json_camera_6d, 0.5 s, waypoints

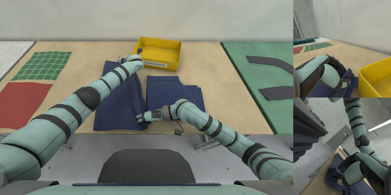R -22 117 518, -50 47 73, -87 -26 -42, 21, tips 13 23 104, 18 56 105, 3 56 105. L -134 -235 733, 9 -16 98, 97 25 -5, 22, tips 13 -22 104, 17 -57 105, 4 -57 105. Base. Head 0 52. Camera 528, 0 -54 -84
{"right": {"position": [-0.022, 0.117, 0.518], "rotation": [0.006, 0.845, -0.535, -0.867, -0.262, -0.424], "gripper": 0.021, "thumb": [0.013, 0.023, 0.104], "index": [0.018, 0.056, 0.105], "middle": [0.003, 0.056, 0.105]}, "left": {"position": [-0.134, -0.235, 0.733], "rotation": [0.236, -0.956, -0.173, 0.968, 0.247, -0.045], "gripper": 0.022, "thumb": [0.013, -0.022, 0.104], "index": [0.017, -0.057, 0.105], "middle": [0.004, -0.057, 0.105]}, "base": [0.000, 0.000, 0.000], "head": [-0.001, 0.901]}

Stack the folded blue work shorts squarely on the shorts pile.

{"right": {"position": [0.016, 0.096, 0.490], "rotation": [-0.071, 0.839, -0.540, -0.873, -0.314, -0.373], "gripper": 0.021, "thumb": [0.013, 0.022, 0.104], "index": [0.017, 0.056, 0.105], "middle": [0.003, 0.056, 0.106]}, "left": {"position": [-0.135, -0.252, 0.677], "rotation": [0.254, -0.954, -0.160, 0.960, 0.268, -0.074], "gripper": 0.022, "thumb": [0.013, -0.022, 0.104], "index": [0.017, -0.057, 0.105], "middle": [0.004, -0.058, 0.105]}, "base": [0.000, 0.000, 0.000], "head": [0.000, 0.898]}
